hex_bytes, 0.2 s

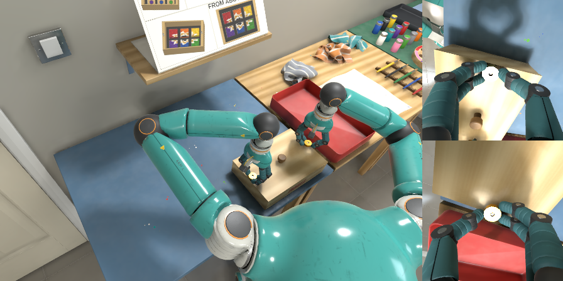R 376 782 630, 0 100 3, -87 -1 50, 21, tips 0 -21 145, 12 17 146, -12 16 146. L 160 777 485, 0 100 -1, -72 0 69, 17, tips 0 16 145, 12 -17 146, -12 -19 146. Base. Camera 862, 3 78 63, 100 -3 0

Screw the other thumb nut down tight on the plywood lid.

8007FF7F57F882250ED7C800800800800800800800800800800800800800800800FBB800800800800800800800800800800800800
